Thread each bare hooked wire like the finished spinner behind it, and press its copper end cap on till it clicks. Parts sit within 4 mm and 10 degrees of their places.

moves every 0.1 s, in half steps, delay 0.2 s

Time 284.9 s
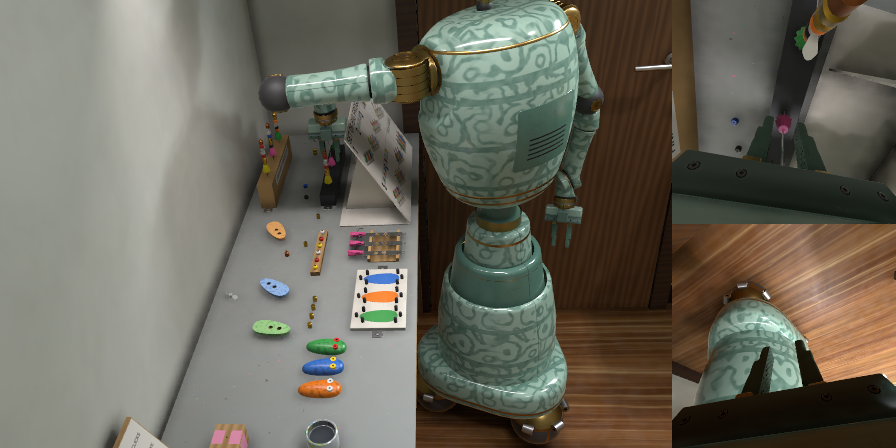C534 R642850700486593466593500462030e657727712 L467748699500600500599500488028e443665637

L500448500e498468492
L500422500
L498410496498502499500
L489416487498512499500
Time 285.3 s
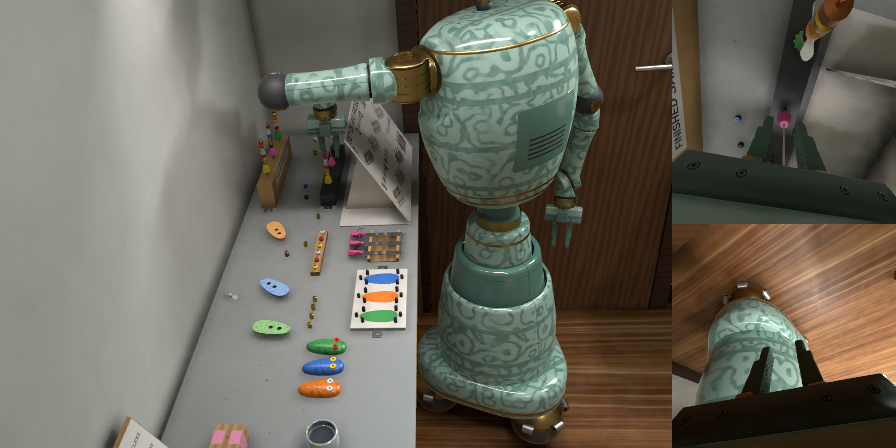C534 R642850700486593466593500462030e657727712 L467743699500600500599500488028e443662636

L477434475500524500500
L472464465500532500500
L469490461498534499500
L468508463498534499500
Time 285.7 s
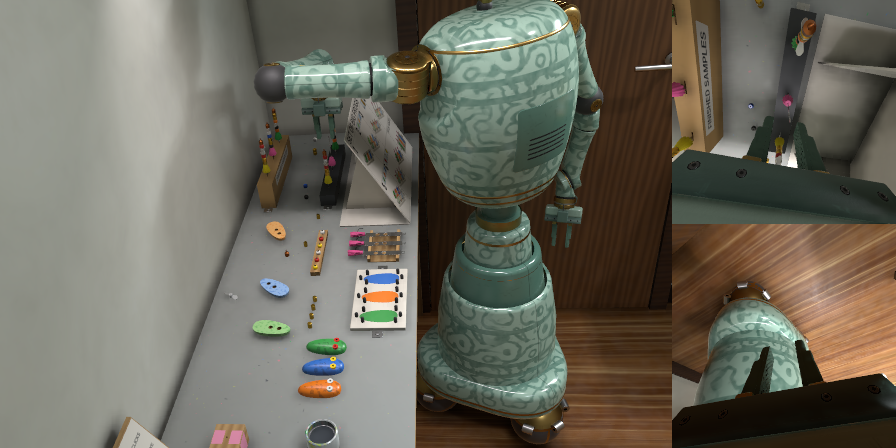C534 R642850700486593466593500462030e657727712 L465727697500600501598500480028e442655629

L468516463500536500497
L469528461500536500500
L468540460500534500500
L468554460500534500500
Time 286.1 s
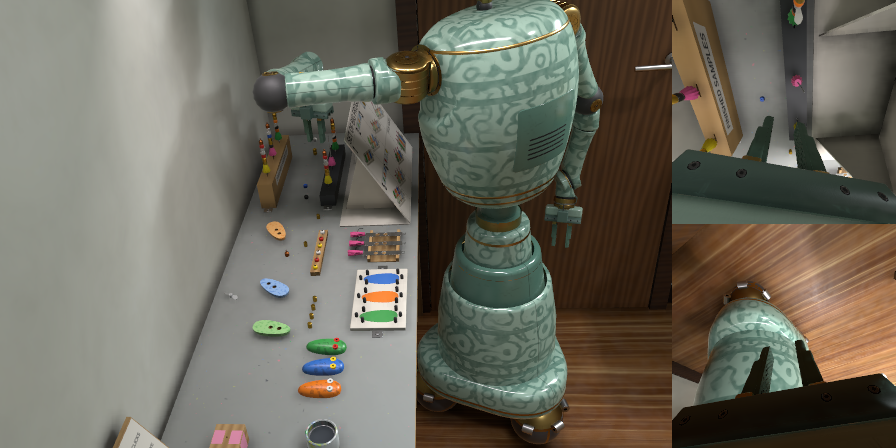C534 R642850700486593466593500462030e657727712 L459726690500600500591500459028e443657619

L468562463500534500500
L468566463499534502500
L472564465499532502500
L478554473500524500500
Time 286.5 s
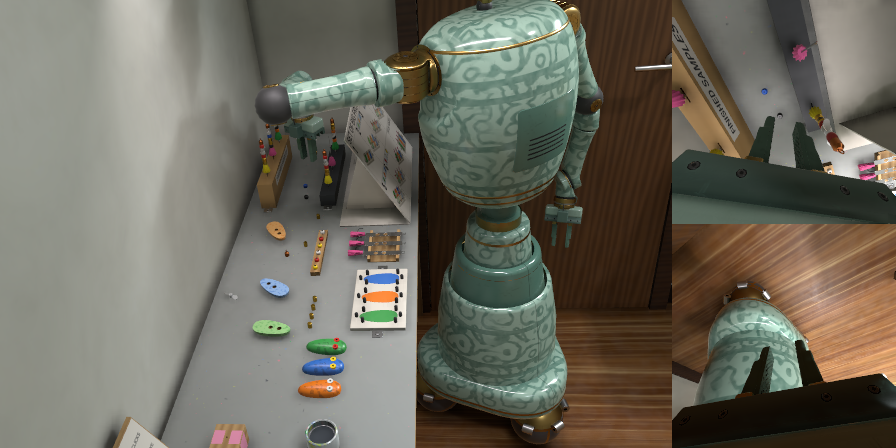C534 R642850700486593466593500462030e657727712 L451738681501600500576500435025e444661612

L487542483500516500500
L495522493
L499508497
hold
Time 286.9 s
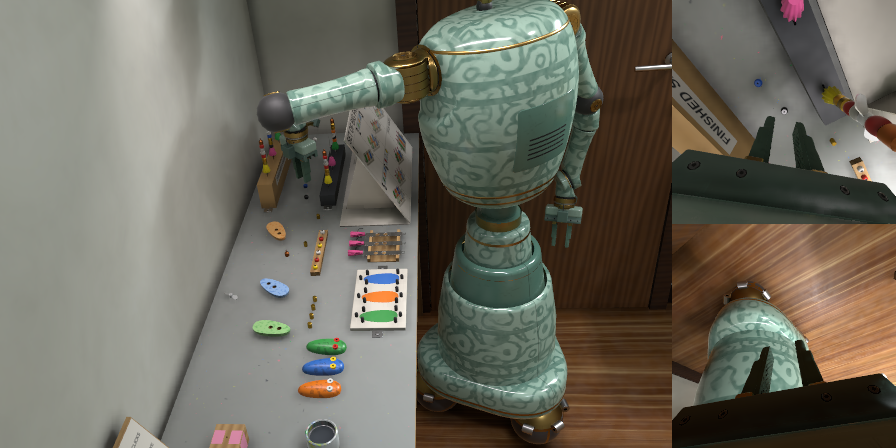C534 R642850700486593466593500462030e657727712 L447748676500600500564500423025e445664610

hold
L500498500
hold
L500502500
L500520500
L502538501
L502548501
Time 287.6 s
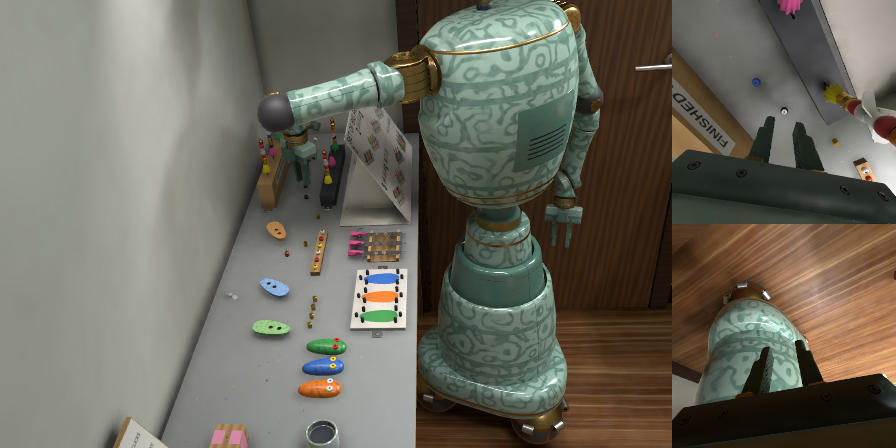C534 R642850700486593466593500462030e657727712 L446751675500600500562500422025e445665610

L500548500
L501538498e497508517
L501528498e497504512
L500516500
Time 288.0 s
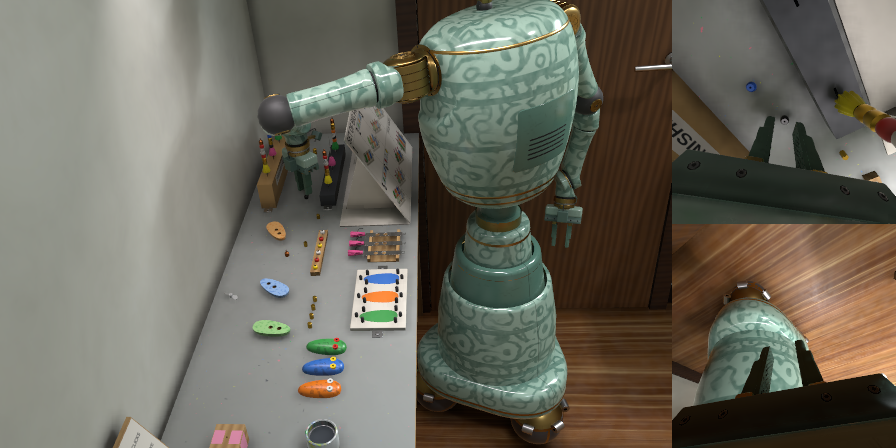C534 R642850700486593466593500462030e657727712 L446760675500600499562499422025e444668613

hold
hold
L500500500
hold
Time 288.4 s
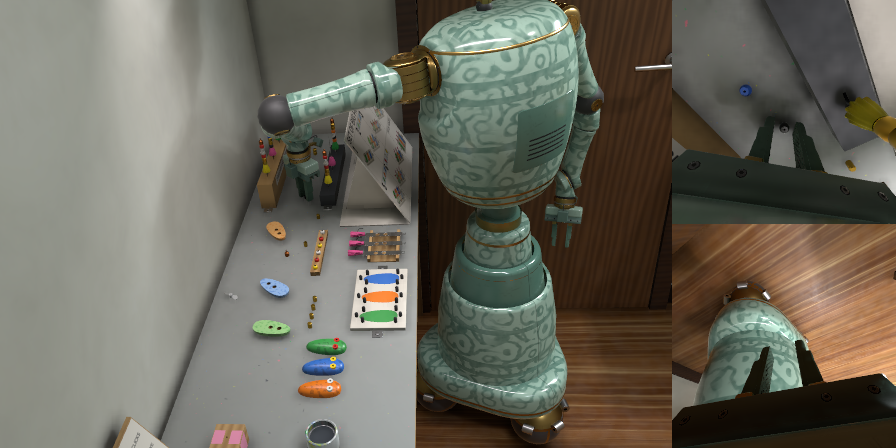C534 R642850700486593466593500462030e657727712 L446764675500600500562500422025e444669615

hold
L500498500500500500475
hold
hold
hold
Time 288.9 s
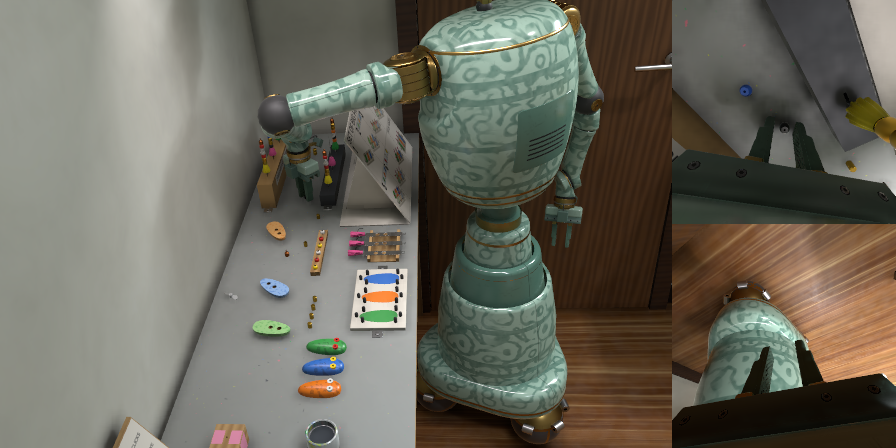C534 R642850700486593466593500462030e657727712 L446764675500600500562500422014e444669615

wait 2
L500474500
L502446501
L503420502
L505406503500496500500
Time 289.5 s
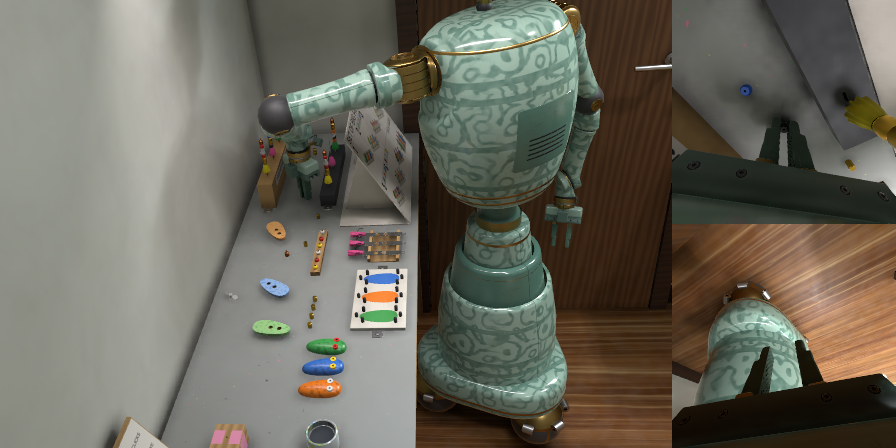C534 R642850700486593466593500462030e657727712 L446762676500600500562500422011e444668615

L510398511500490500500
L515400518500482500500
L522416529498474499500
L529432538498468499500
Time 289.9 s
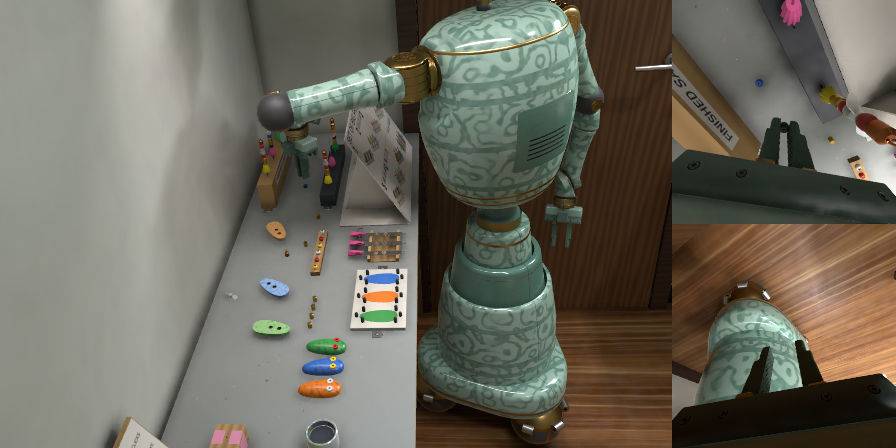C534 R642850700486593466593500462030e657727712 L447746676500600500564501423011e445663608

L533454542500464500500e491476543
L534470541500464500500e492476546
L533478538500464500500e494486543
L533480538500464500500e494488545
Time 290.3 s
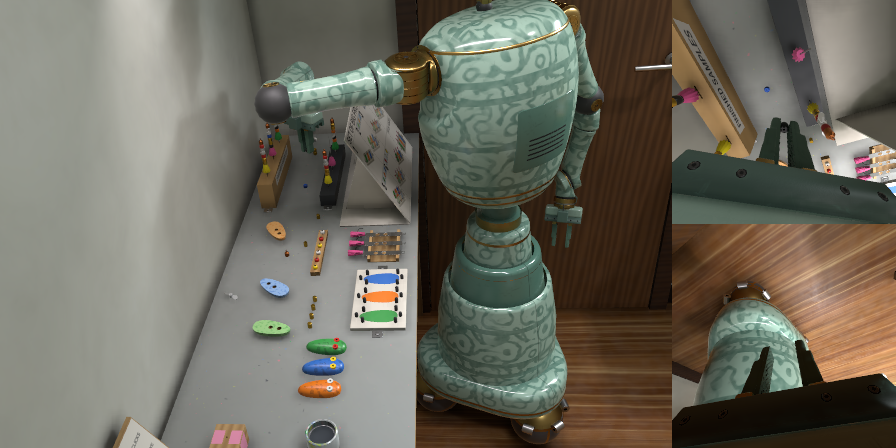C534 R642850700486593466593500462030e657727712 L453729684500600500580500440011e444659613

L533482538500464500500
L532482540500464500500
L532482540501464498500
L530486536501468498500
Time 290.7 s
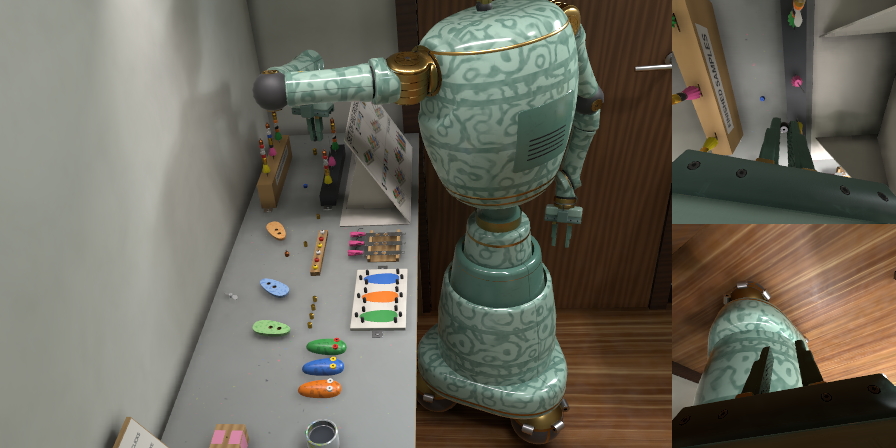C534 R642850700486593466593500462030e657727712 L460725691499600500593500463011e442655623

L522498527502476501500
L513510517500484500500
L508510507500492500500
L503504502
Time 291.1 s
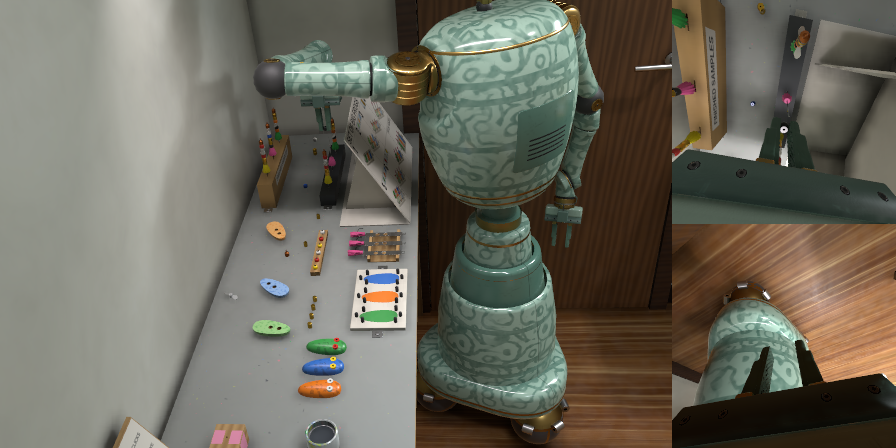C534 R642850700486593466593500462030e657727712 L466722698500600500599500483011e443653632

hold
L500500500500500500500
hold
hold
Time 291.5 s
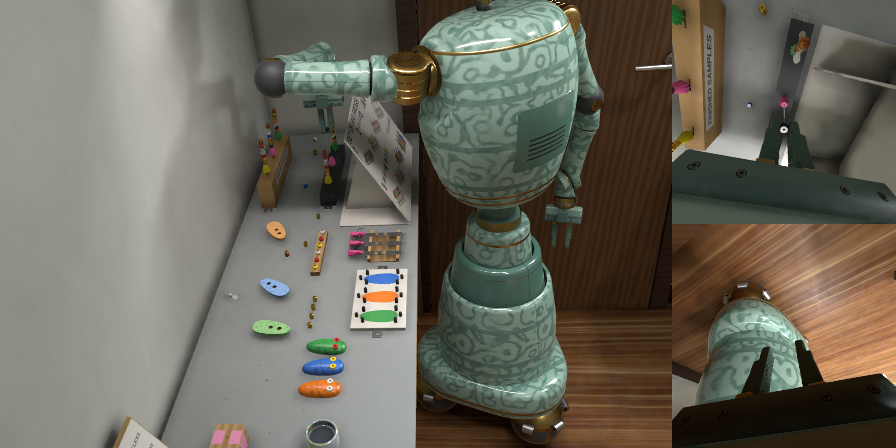C534 R642850700486593466593500462030e657727712 L467724700500600500599500488011e443653634

L502502497
L504504493
L501506494
L500508496
L500510500
L502510501
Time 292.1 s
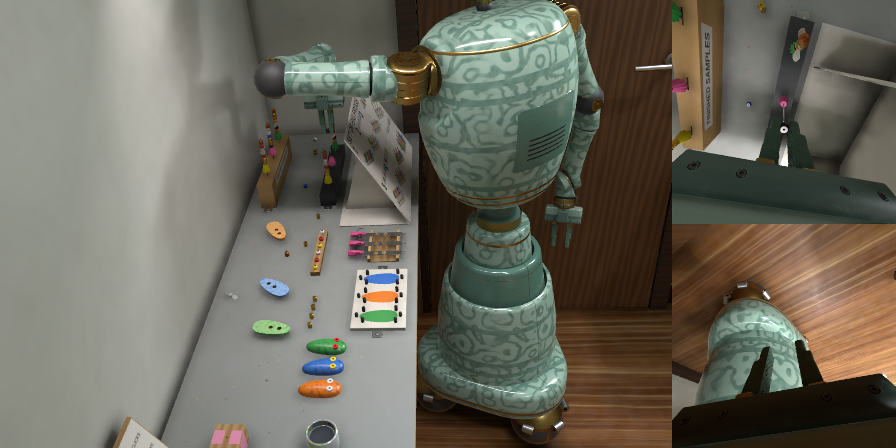C534 R642850700486593466593500462030e657727712 L467725699500600500599500488011e443653633

L500510500
L501512498
hold
L500502500
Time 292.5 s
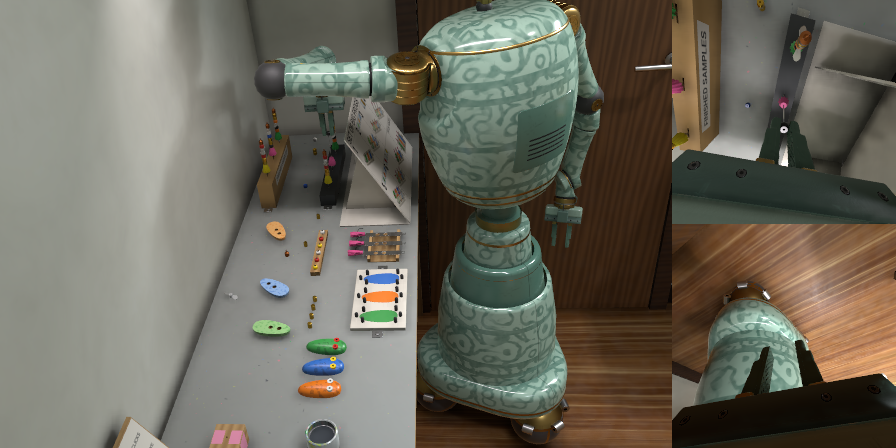C534 R642850700486593466593500462030e657727712 L467727699500600500599500488011e443654634

hold
hold
L501522498
L501544498
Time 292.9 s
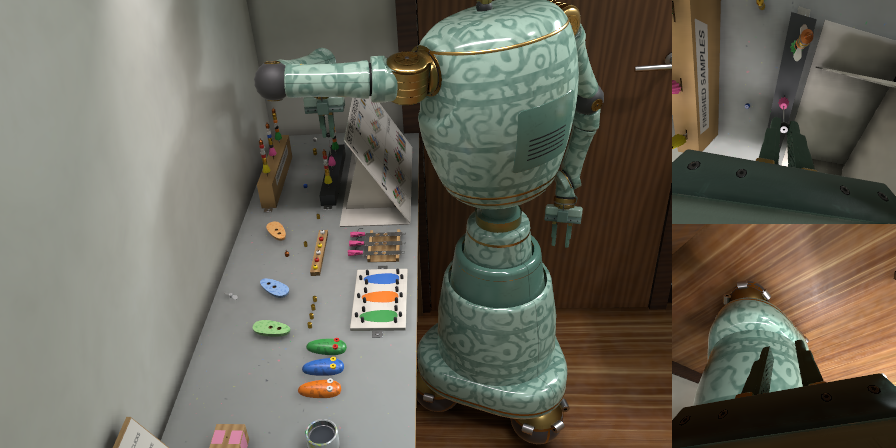C534 R642850700486593466593500462030e657727712 L467728699500600500599500488011e443655634

L498558499
L497560501
L498554499
L501542498502500501512
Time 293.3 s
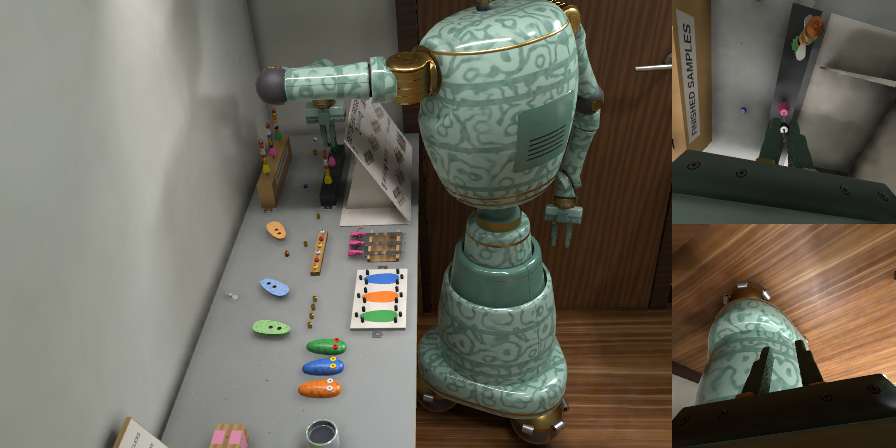C534 R642850700486593466593500462030e657727712 L467738699500600499599500488011e443659635

L501522498
hold
L500500500
hold
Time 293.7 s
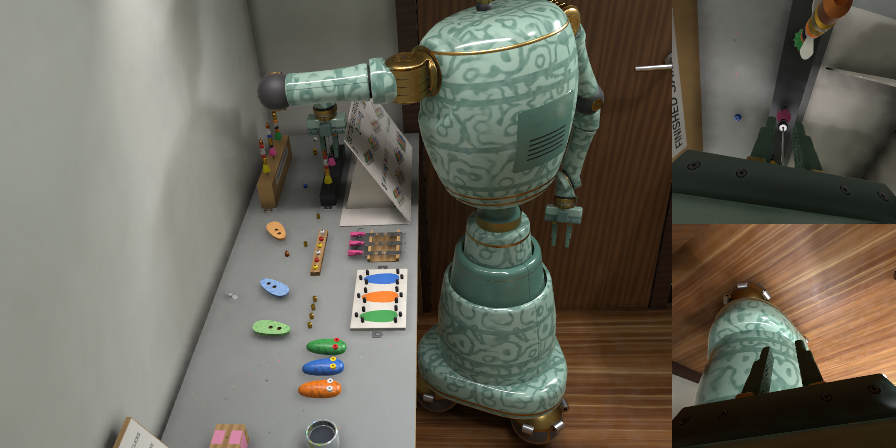C534 R642850700486593466593500462030e657727712 L467745699500600500599500488023e443663636

hold
hold
L500470500
L499440502
L499414506
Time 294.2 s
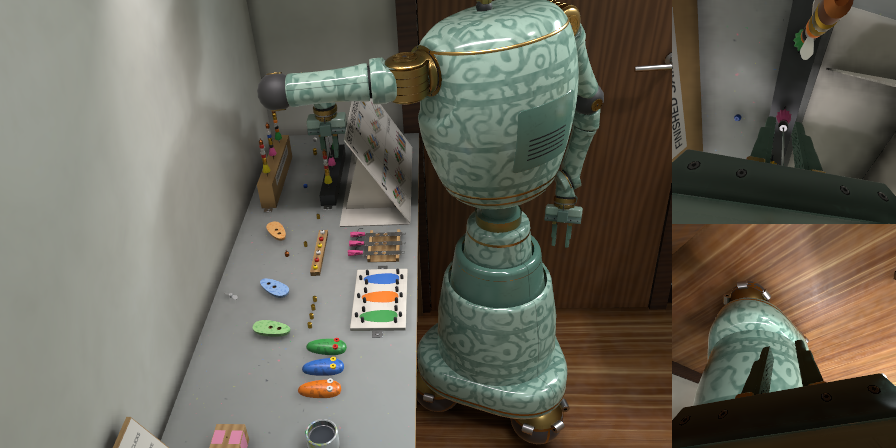C534 R642850700486593466593500462030e657727712 L467745699500600500599500488023e443663636

L495404516
L486410540
L476426565e510456550
L469454584498500499500e514470571
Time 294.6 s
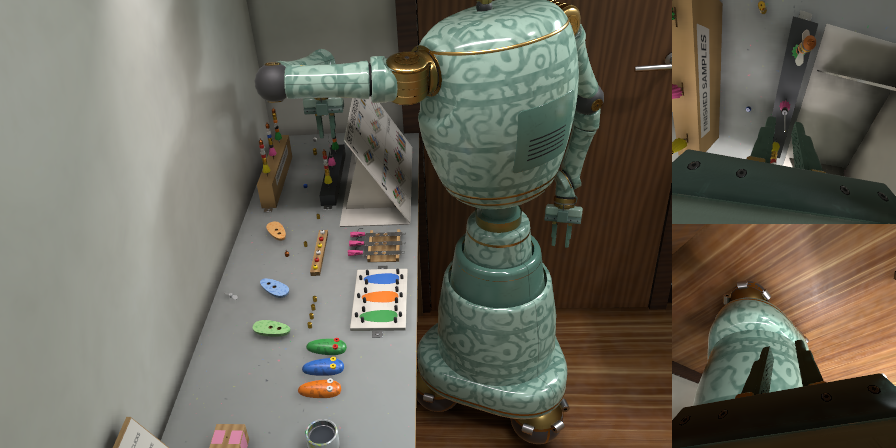C534 R642850700486593466593500462030e657727712 L467729701499600501599501488023e443656634

L466482594500500500503
L467522588
L470554580
L473578570
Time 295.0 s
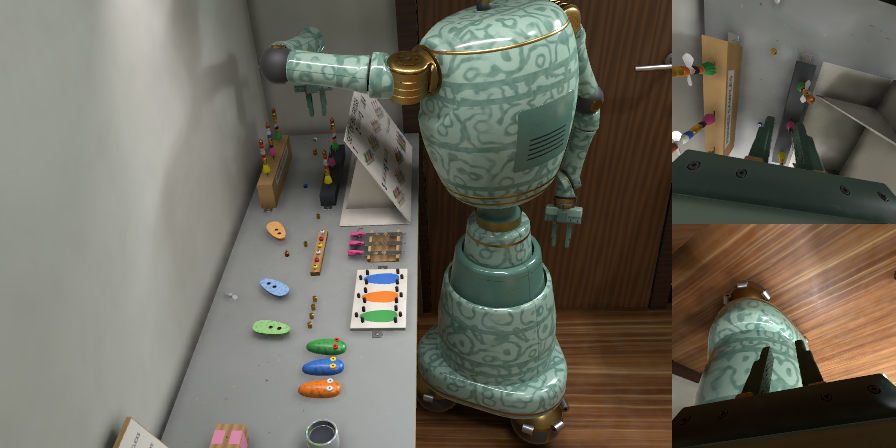C534 R642850700486593465593500462030e657727712 L461719717500600500599500488026e445650647

L476590560
L479592555
L481590549
L486574536
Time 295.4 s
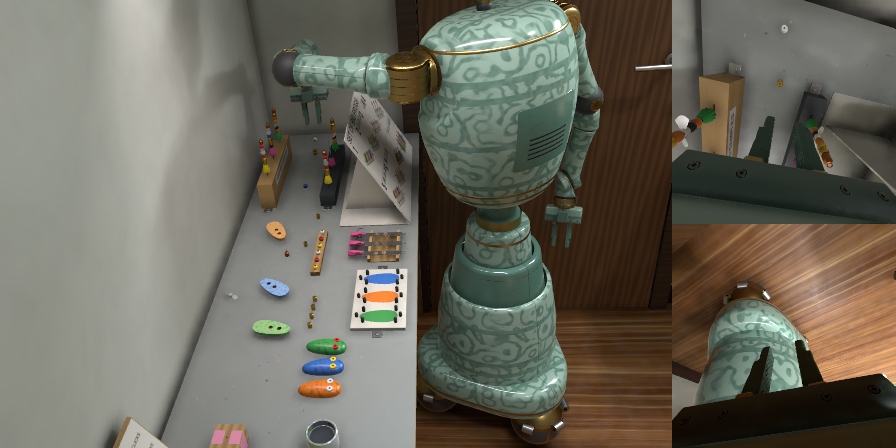C534 R642850700486593466593500462030e657727712 L455735733500600499599499488026e450660662

L491554520
L495530509
hold
L500502500
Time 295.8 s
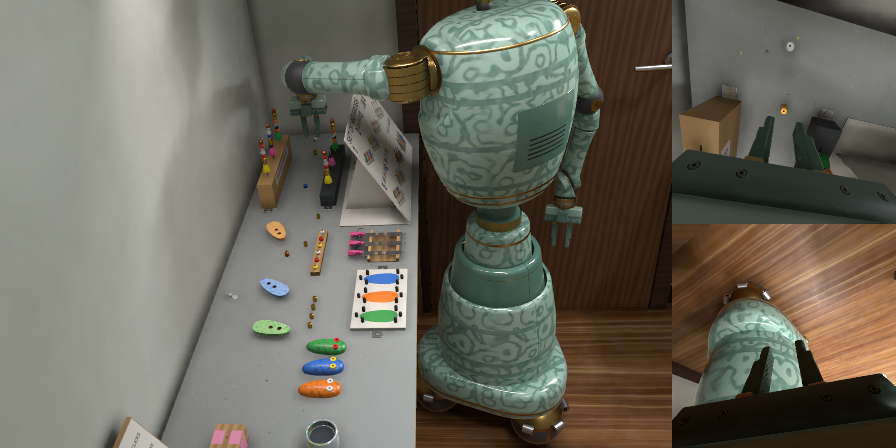C534 R642850700486593466593500462030e657727712 L452749740500600500599500489026e456670672

hold
hold
hold
L502520501
L502540501
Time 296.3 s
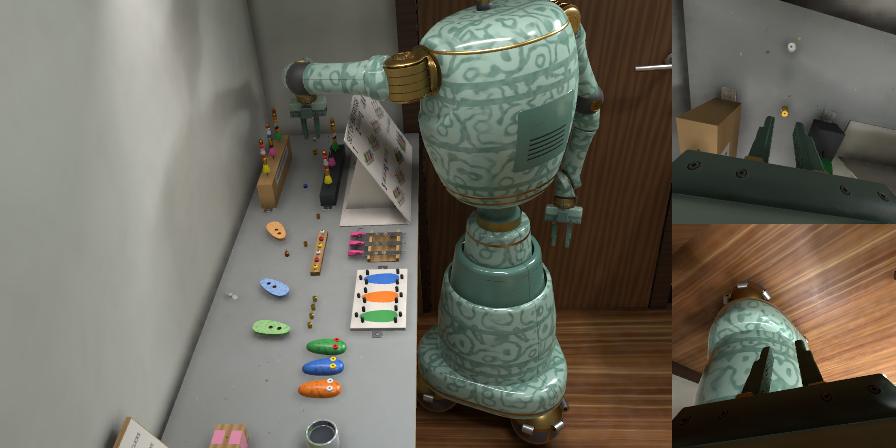C534 R642850700486593466593500462030e657727712 L452749741500600500599500488026e457671672

L503552499
L500548500
L500538500
L500528500
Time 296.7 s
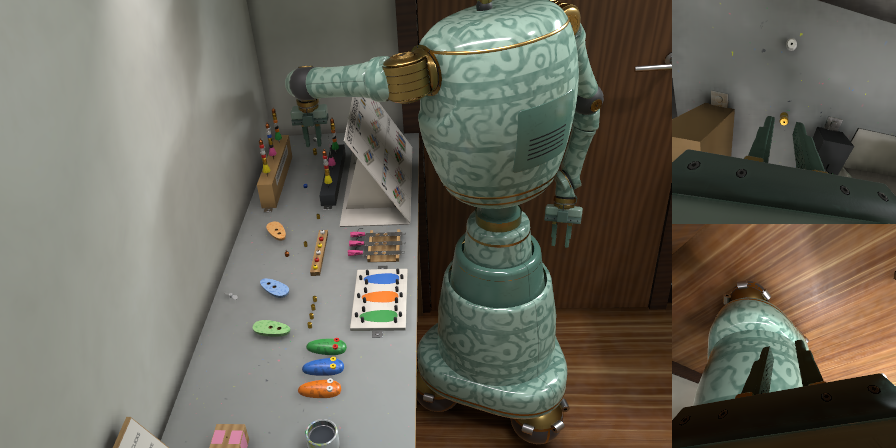C534 R642850700486593466593500462030e657727712 L452756741500600500599500489026e459675673

L502516501
L503508499
hold
hold
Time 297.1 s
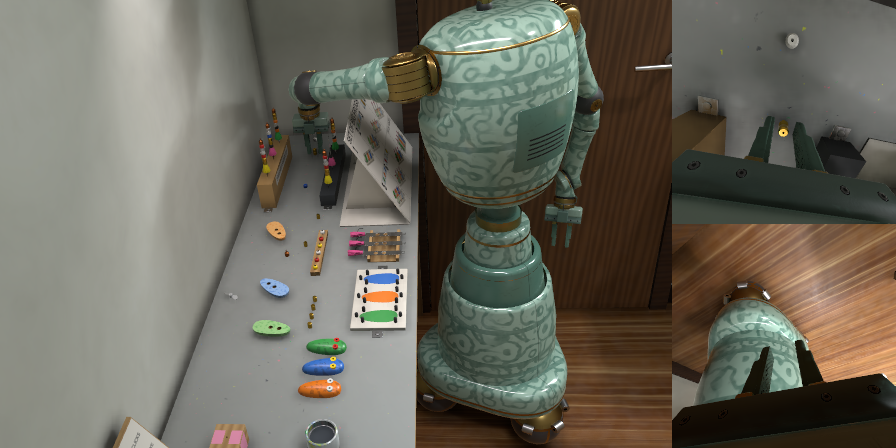C534 R642850700486593466593500462030e657727712 L453763741500600500599500488026e461680675

hold
L498498499500500500474
hold
L500498500
hold
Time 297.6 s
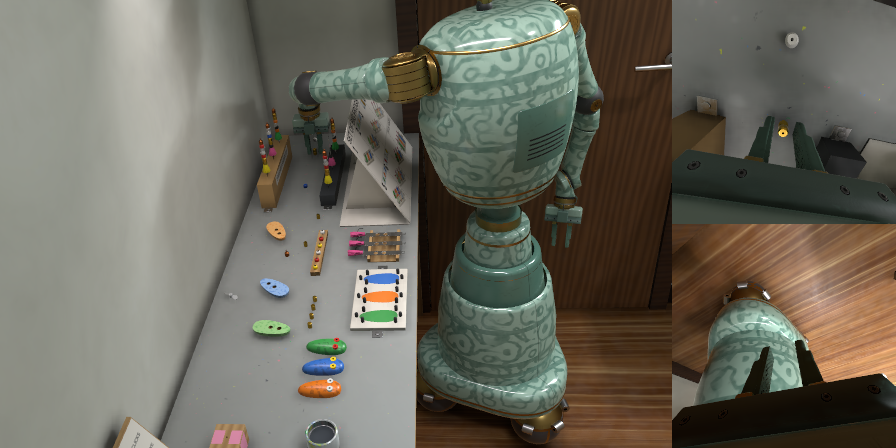C534 R642850700486593466593500462030e657727712 L452763741500600500599500488021e461680674

hold
hold
L500472500e491476499
L501444498
L504418489
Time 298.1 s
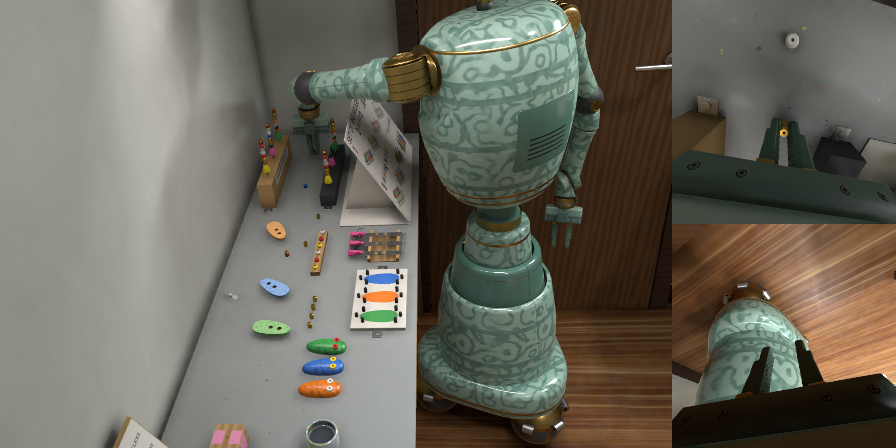C534 R642850700486593466593500462030e657727712 L452763741500600500599500489011e461680674

L509408473
L516406456
L523412441
L526420432
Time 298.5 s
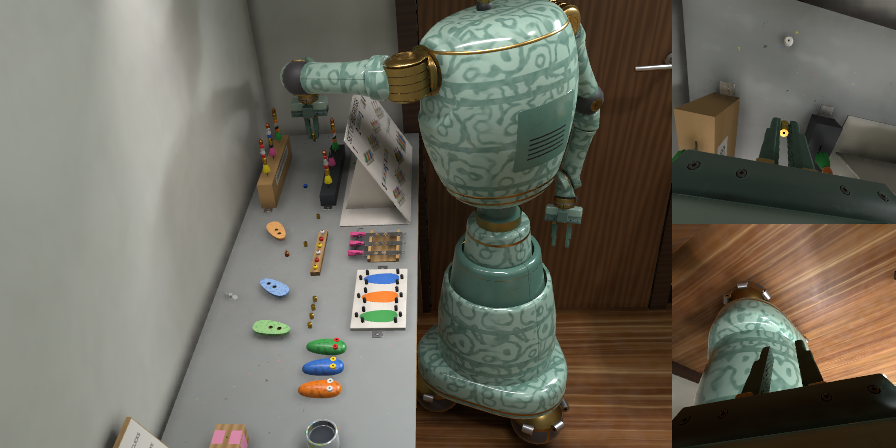C534 R642850700486593466593500462030e657727712 L454746737499600501599501488011e455669670

L527426426
L531432419e475450428
L533442415
L536458407
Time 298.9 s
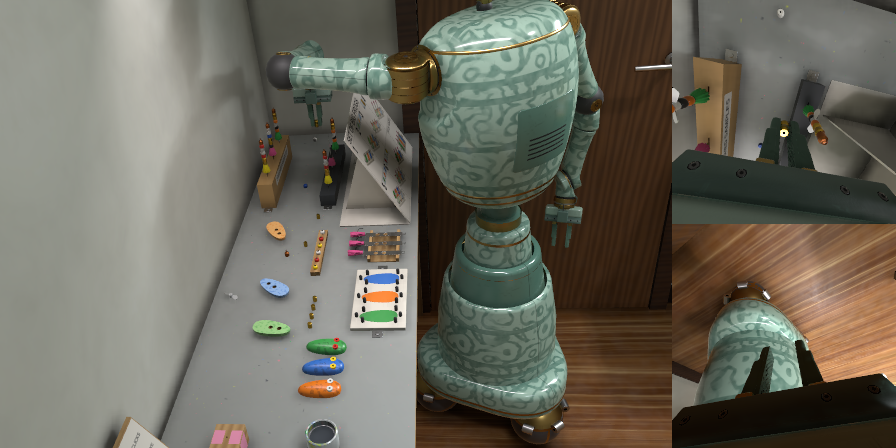C534 R642850700486593466593500462030e657727712 L458731725499600501599501488011e447658655

L535474409
L525494429
L517508455
L509510477
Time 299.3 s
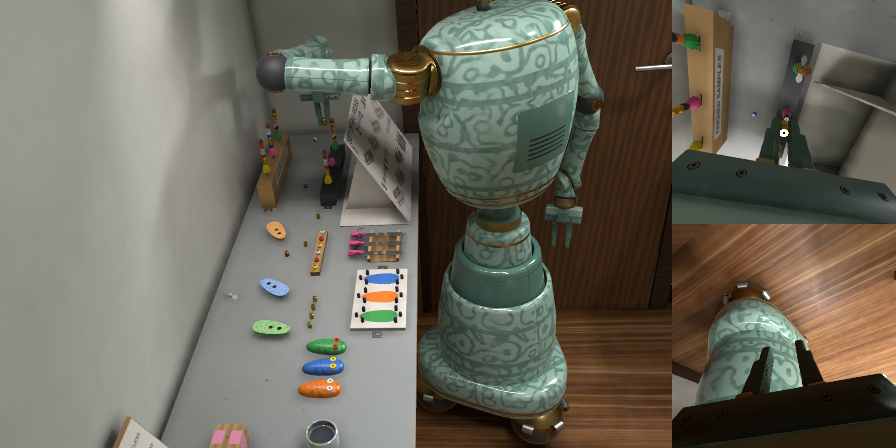C534 R642850700486593466593500462030e657727712 L466721705499600501599501488011e443652639

L505506491
hold
L501500498
hold
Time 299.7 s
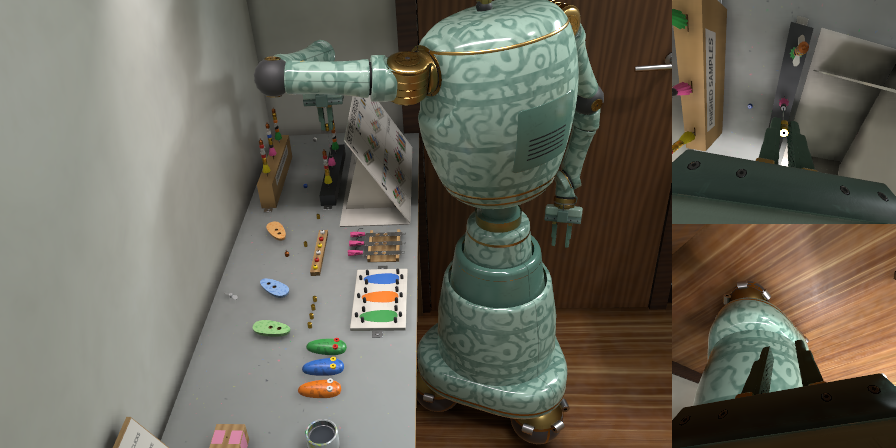C534 R642850700486593466593500462030e657727712 L467723701500600500599500488011e443653634

hold
L500500493
L498504487
L499506490
L499508497
L500510500
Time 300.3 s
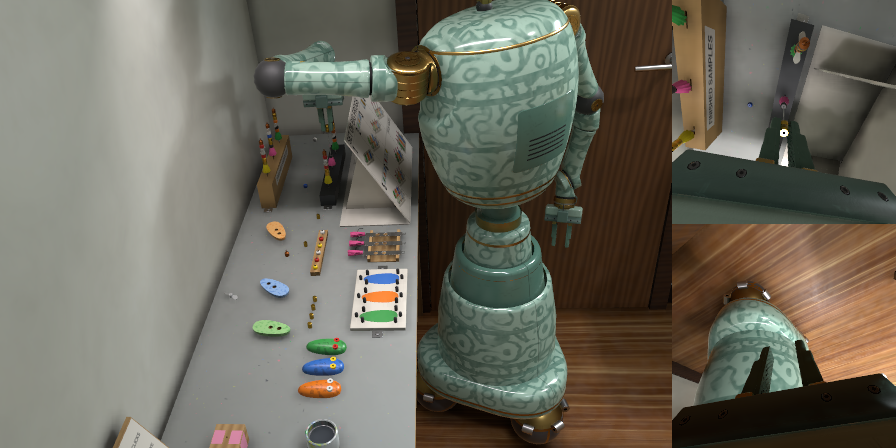C534 R642850700486593466593500462030e657727712 L467724699500600500599500488011e443653633

L500510500
L501510498
L500510500
L500508500
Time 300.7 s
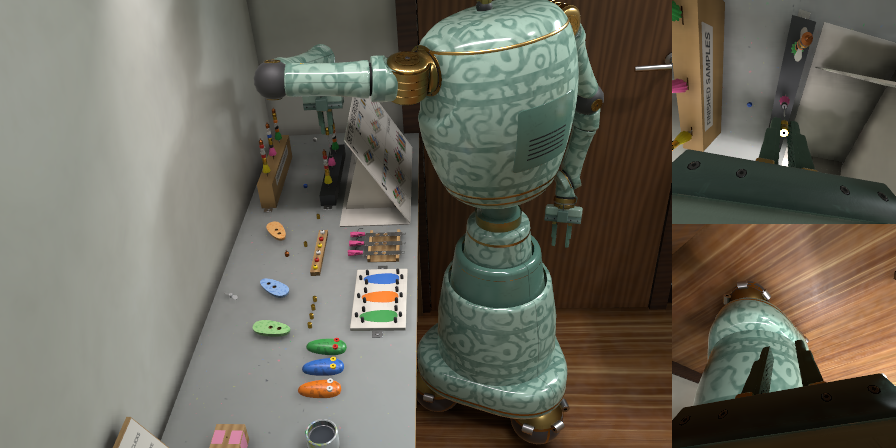C534 R642850700486593466593500462030e657727712 L467726699500600500599500488011e443654633

hold
hold
hold
L503516499
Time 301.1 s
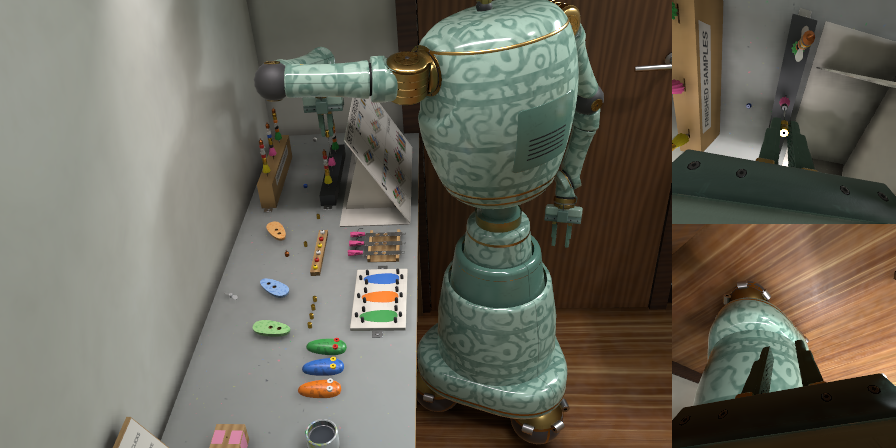C534 R642850700486593466593500462030e657727712 L467727699500600500599500488011e443655633

L503536499
L500550500
L500552500
L500546500
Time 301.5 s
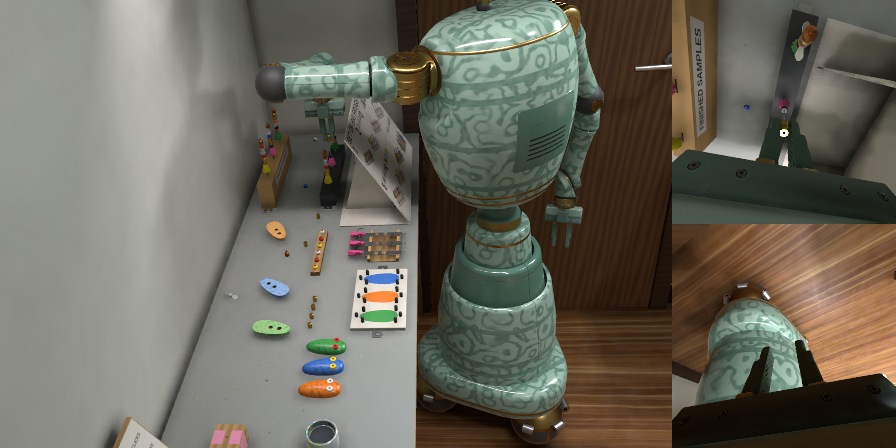C534 R642850700486593466593500462030e657727712 L467732699500600500599500488011e442656634

L501534498500500500512
L501516498
L500504500
hold
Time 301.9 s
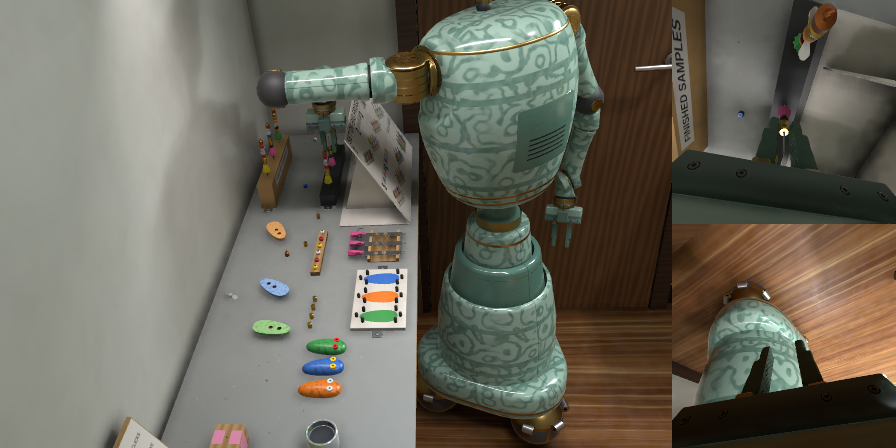C534 R642850700486593466593500462030e657727712 L467741699500600499599500488023e443661636

hold
hold
L500474500
L500446496
